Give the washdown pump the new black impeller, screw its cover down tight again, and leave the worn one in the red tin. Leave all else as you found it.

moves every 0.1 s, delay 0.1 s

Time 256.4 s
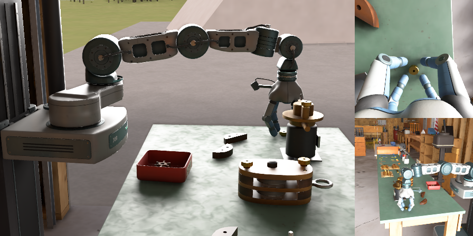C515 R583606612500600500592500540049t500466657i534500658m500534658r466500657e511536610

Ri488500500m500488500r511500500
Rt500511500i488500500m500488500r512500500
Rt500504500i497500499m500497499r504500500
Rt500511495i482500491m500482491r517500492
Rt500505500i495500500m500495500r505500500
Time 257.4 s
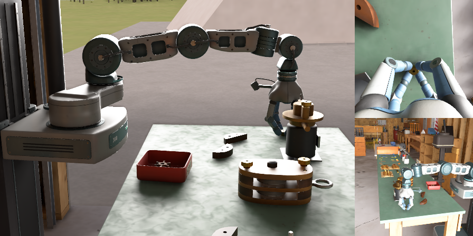C515 R583606612500600500592500540017t500482655i518500656m500518656r482500656e511536610

R500478500t500530479
R500462500500486499500r545500461
R499450500500466500500e499464498
R499443500500453500500e501465496
R500441499500448500500e504469489
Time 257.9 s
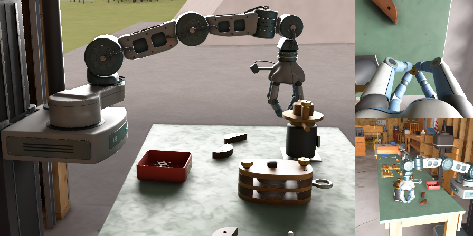C515 R583585612500600500568500574017t500482655i518500656m500518656r482500656e511524609

R501443495500446500500
R501446488500447501500
R501454476500447501500
R502464461501446500500
R503478449501446500500
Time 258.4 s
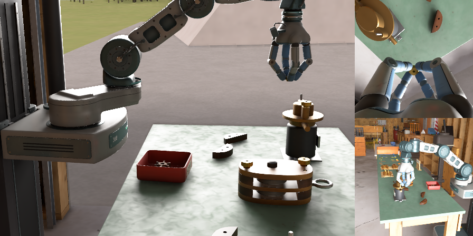C515 R584558603501600499475501597017t500482655i518500656m500518656r482500656e515503594

R504491441501446501500
R503500447501451501500
R502502457501460500500e505499467
R501504471500473500500e504503481
R501506484500487500500
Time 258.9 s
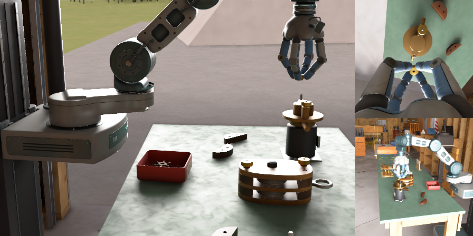C515 R585557578500600500414500551017t500482655i518500656m500518656r482500656e518500574

R501506492500495500500
R500503497500499500500
hold
hold
R500500499
Rt500529480r545500460
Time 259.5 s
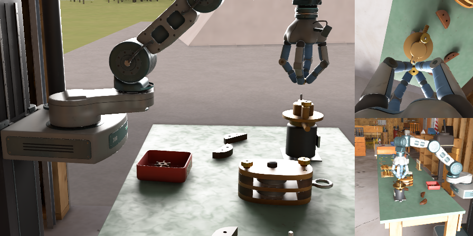C515 R586558576500600500412500547017t500482655i518500656m500518656r482500656e519502573

hold
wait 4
R500505500
R500511500
R500513500
R499511500
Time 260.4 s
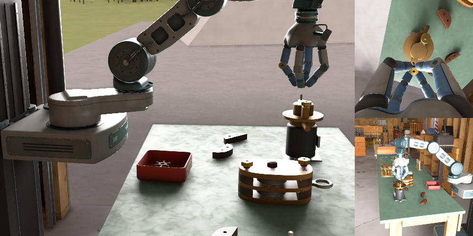C515 R586562576500600500412500547017t500482655i518500656m500518656r482500656e521506574

R499508500
R500507500
R500506500
R500506500
R500506500
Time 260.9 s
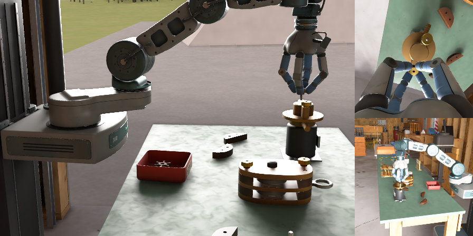C515 R586566576500600500412500547017t500482655i518500656m500518656r482500656e522510575

R500507500
R500507500
R500506500
hold
R500502499
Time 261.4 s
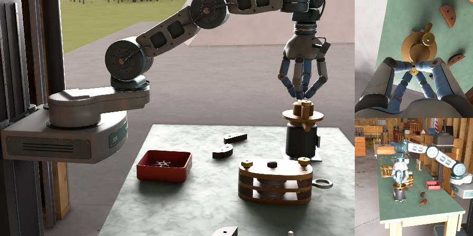C515 R586569576500600500412500547017t500482655i518500656m500518656r482500656e522512575

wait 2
R500502499500514500500
R500502499500529500500
R500502499500544501500t500528481m500455460
R501502499500554501500
R501502499500558500500
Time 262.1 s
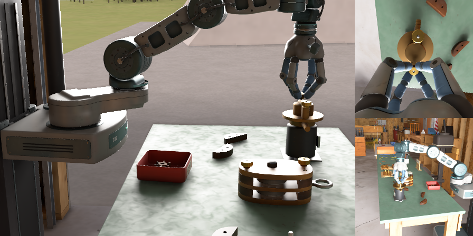C515 R586569576500600501443499582017t500482655i518500656m500518656r482500656e520512578

R501502499499559500500
R501501499499559500500
R501501499500560500500
R501502499500560500500
R501502499500558501500
